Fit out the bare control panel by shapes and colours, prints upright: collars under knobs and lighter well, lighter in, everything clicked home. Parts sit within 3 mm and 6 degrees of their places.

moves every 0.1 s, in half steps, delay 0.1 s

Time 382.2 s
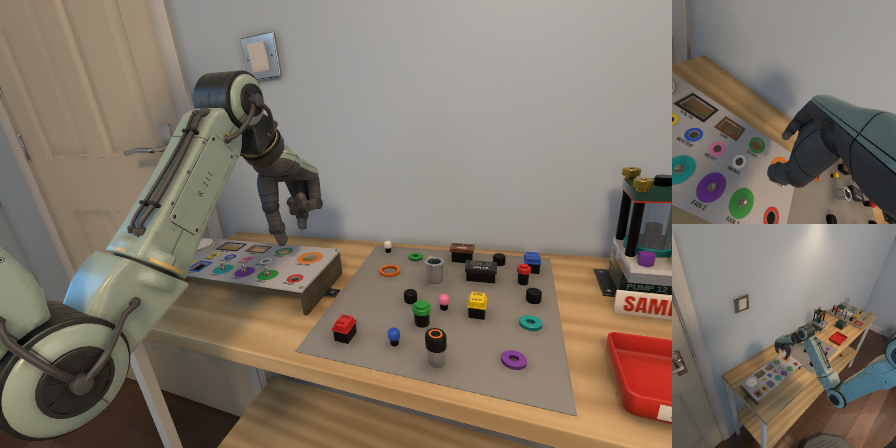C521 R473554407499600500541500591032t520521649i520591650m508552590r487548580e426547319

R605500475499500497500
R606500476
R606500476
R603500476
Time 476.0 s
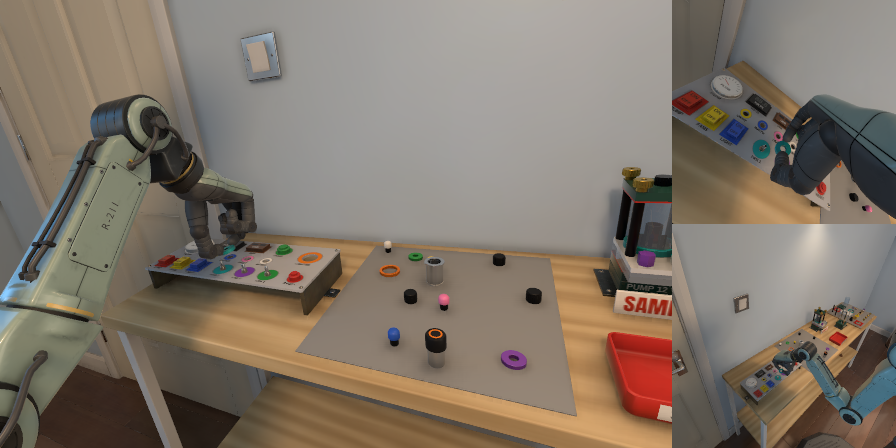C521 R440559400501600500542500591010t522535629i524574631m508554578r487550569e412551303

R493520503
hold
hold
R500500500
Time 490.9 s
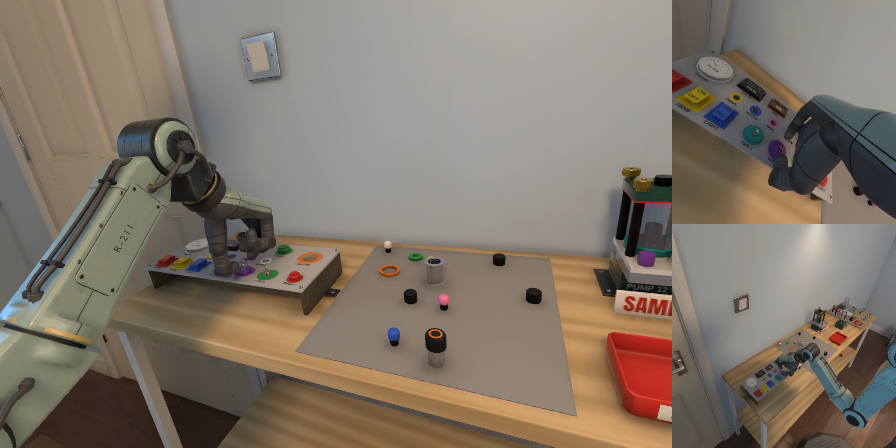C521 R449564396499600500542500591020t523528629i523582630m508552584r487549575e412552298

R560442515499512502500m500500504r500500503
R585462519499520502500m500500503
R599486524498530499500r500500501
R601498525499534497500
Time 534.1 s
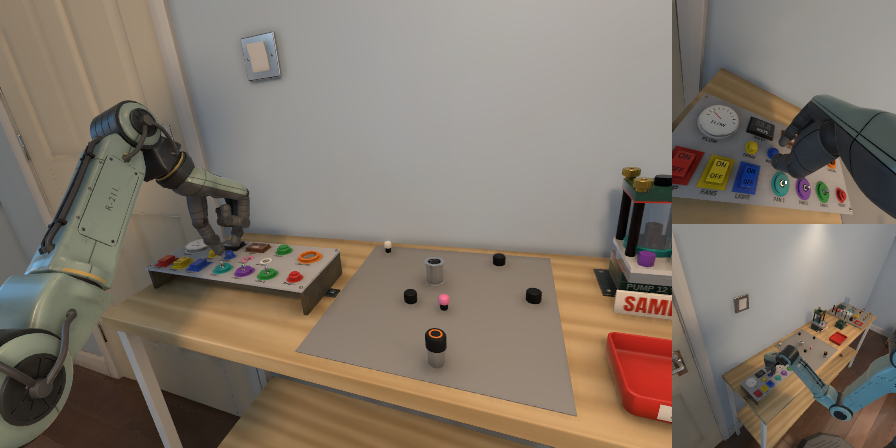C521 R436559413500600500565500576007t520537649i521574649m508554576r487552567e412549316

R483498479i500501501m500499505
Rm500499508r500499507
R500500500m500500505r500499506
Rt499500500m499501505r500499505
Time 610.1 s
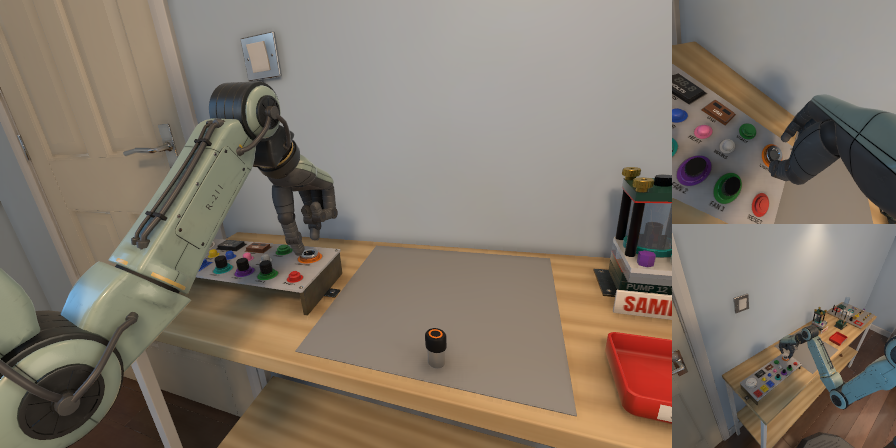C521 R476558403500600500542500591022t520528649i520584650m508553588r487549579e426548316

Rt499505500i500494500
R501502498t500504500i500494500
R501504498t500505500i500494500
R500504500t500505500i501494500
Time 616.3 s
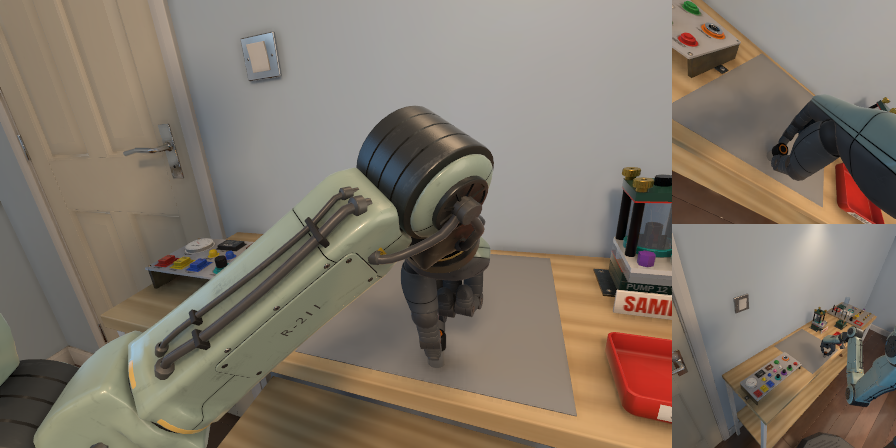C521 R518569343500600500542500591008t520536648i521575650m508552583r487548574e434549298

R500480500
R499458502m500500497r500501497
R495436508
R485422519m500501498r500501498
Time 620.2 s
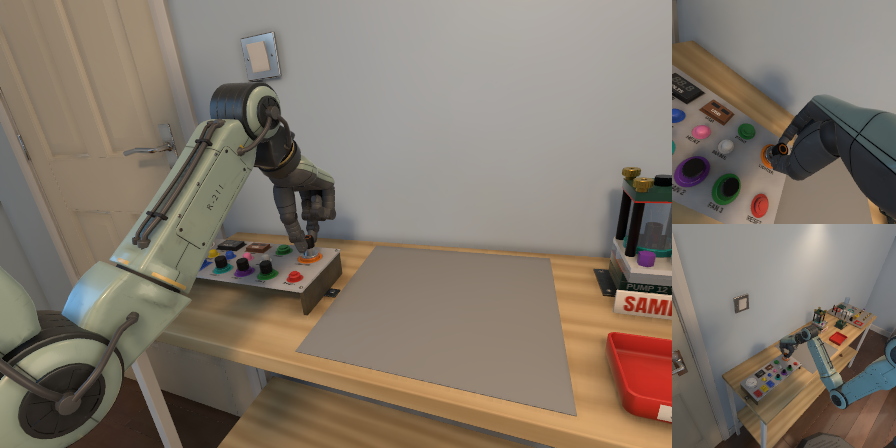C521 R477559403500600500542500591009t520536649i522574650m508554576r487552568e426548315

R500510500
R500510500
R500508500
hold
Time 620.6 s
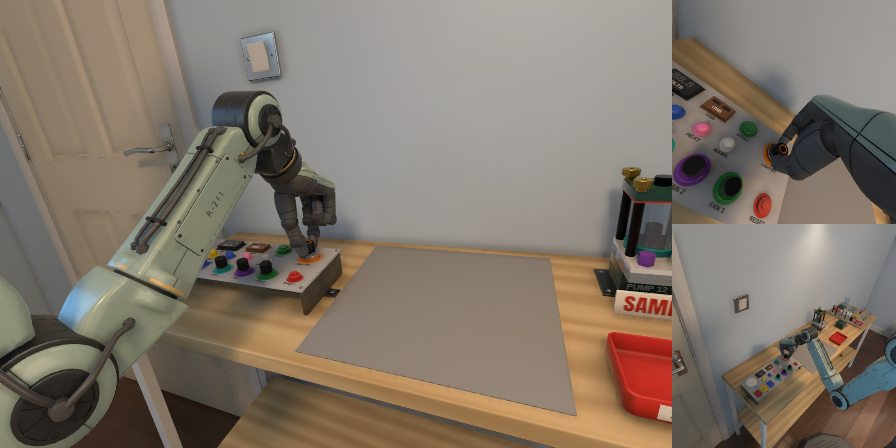C521 R477561403500600500542500591009t520536649i522574650m508554576r487552568e425548314

hold
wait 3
Rt501506499i500494499
R500498500t500499500i500499500
Ri500501500
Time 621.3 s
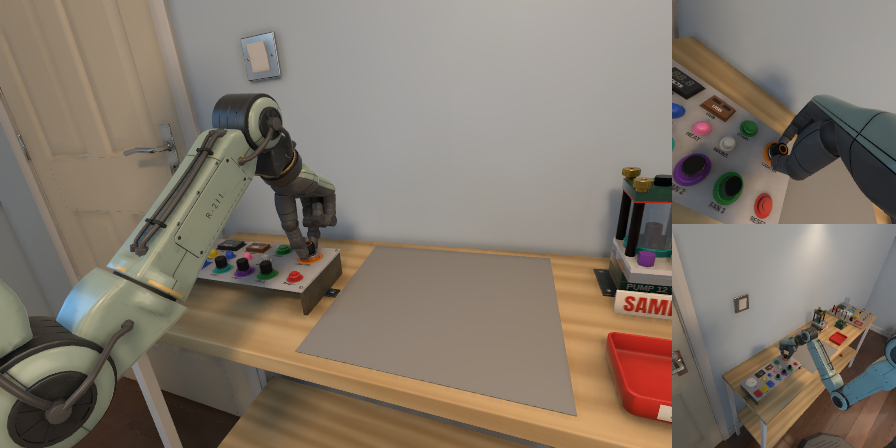C521 R477561403500600500542500591009t520535649i521575650m508554576r487552568e425549314

hold
Rt500500499i500501500
R500496500t500499500i500501500
R498484499t500496500i500503500
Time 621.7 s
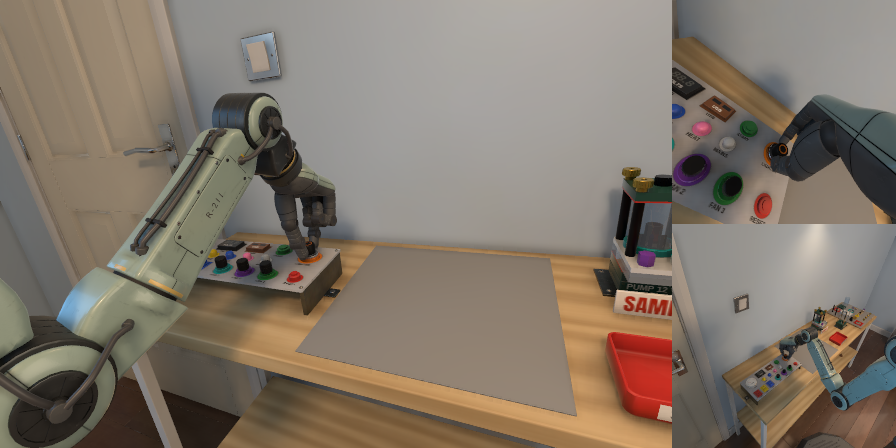C521 R477561403500600500542500591012t520534649i521576650m508554576r487552568e425549314

R499474497t500497500
R497472491t500499500i499503500m500499504r500498504
R494480480m500500507r500497507
R490490472m500500507r500497508
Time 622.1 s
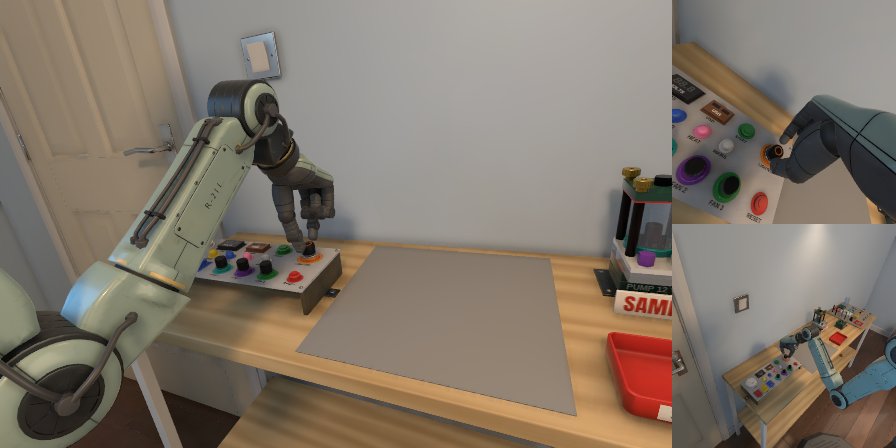C521 R476557402501600500542500591016t520531648i521580650m508553577r487551569e426548315

R488502471m500500505r500499507
R493516478m500501504r500500505
R498526489m500500503
R499534494499500502500t499500500m500500503
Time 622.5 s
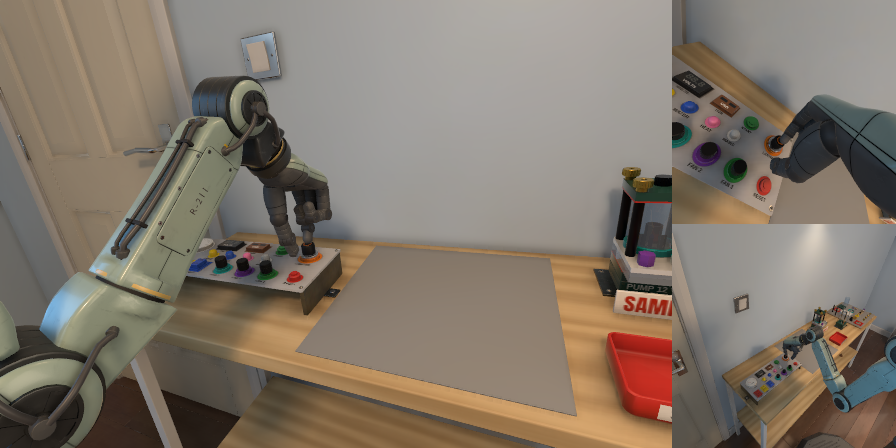C521 R474556397501600501542499591017t520531649i520581650m508553585r487548578e423549311

R499542494
R499540494m500500502
R499540494
Rm500499501
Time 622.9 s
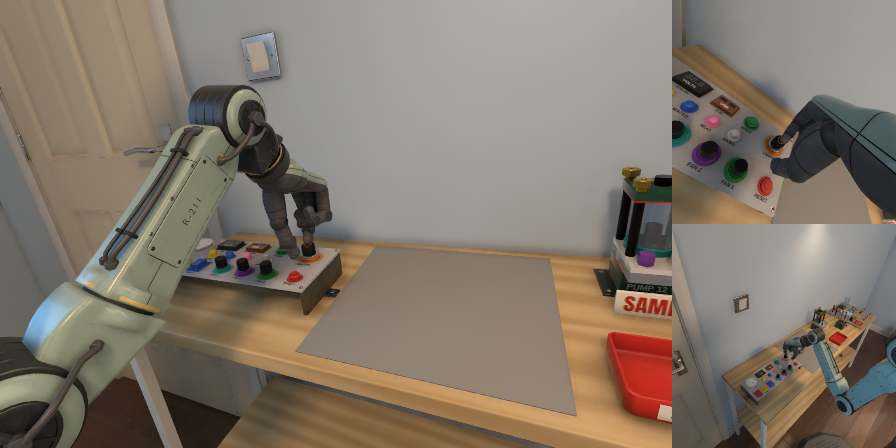C521 R474557397502600505542495591017t519531649i520581650m508553588r487549579e422550309

Ri499500501
R499536494t500497500i499504501
R499518494t500494500i498508501
R502496497t500491500i498513500
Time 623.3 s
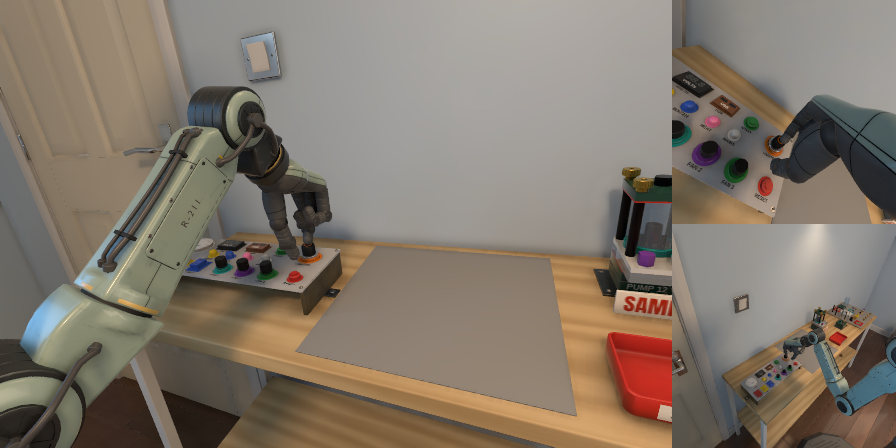C521 R474557396502600505542495591018t519530649i520582650m508552589r487549579e422550309

R510460499t500489500i499516500m499500501
R520426499t501489500i500515499
R543428489t501490500i501508500
R567450484t500493500i501502500
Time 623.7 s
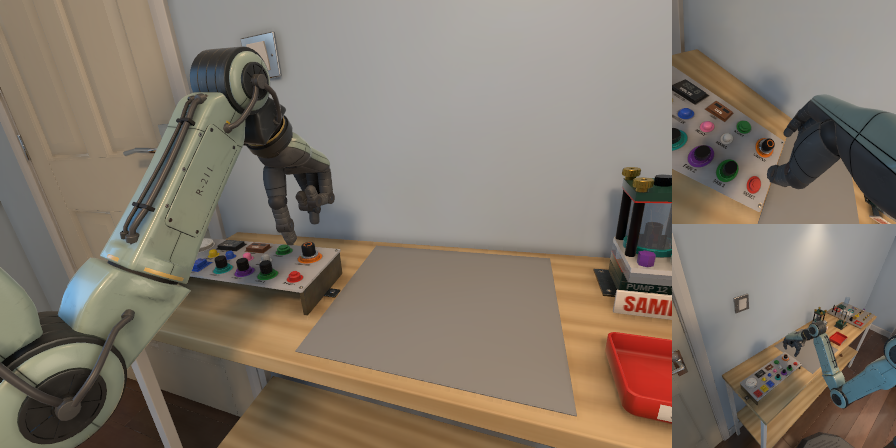C521 R477547395501600501542499591040t520517649i519600649m507552590r487549579e427548315

R576476485
R571494486i500499500
R553500489
R537500491
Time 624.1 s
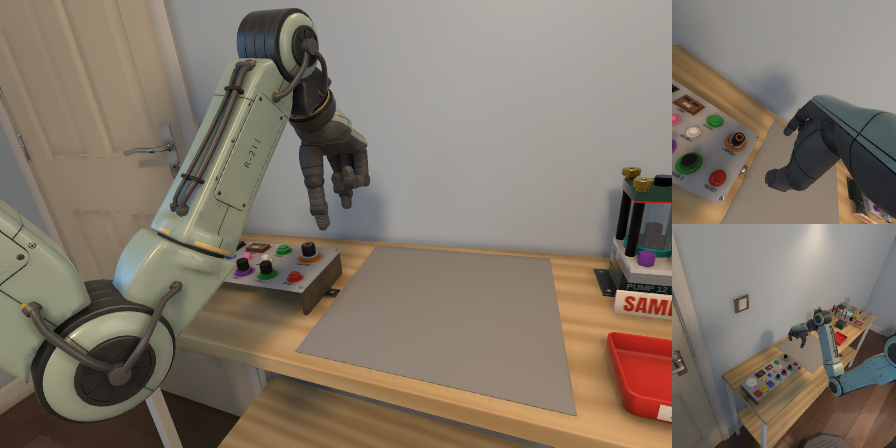C521 R493542392500600500542500591046t519511649i520601650m507552590r487549579e438544320

R520500494
hold
hold
hold
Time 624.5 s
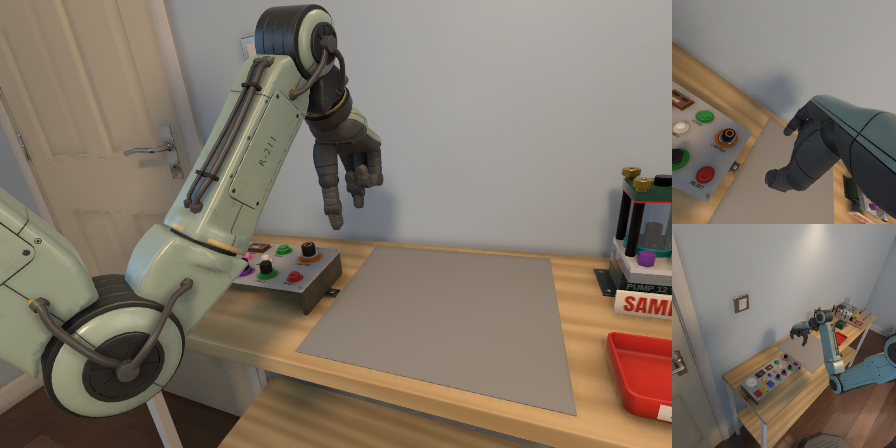C521 R496542391500600500542500591046t519511649i520601650m507552590r487549579e441543320

hold
hold
hold
hold
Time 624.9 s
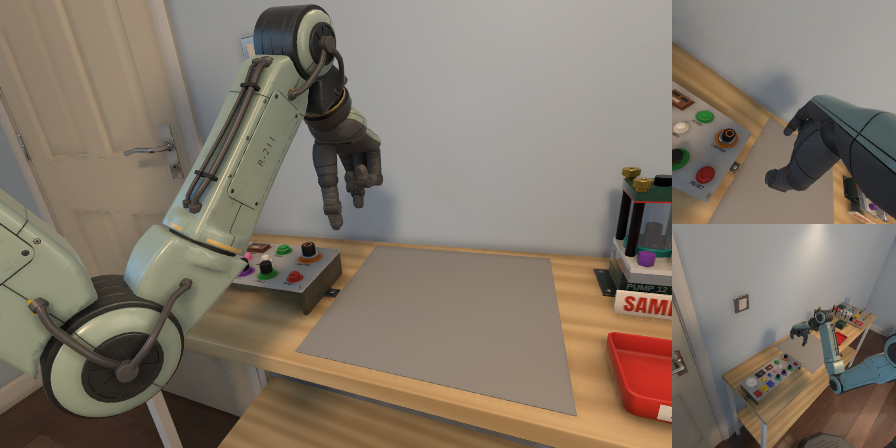C521 R496542391500600500542500591046t519511649i520601650m507552590r487549579e441543320

hold
hold
hold
hold
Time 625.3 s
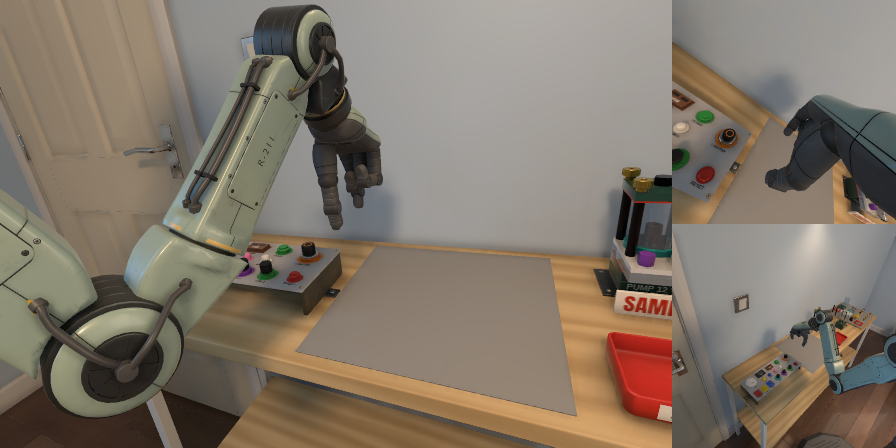C521 R496542391500600500542500591046t519511649i520601650m507552590r487549579e440543320

done
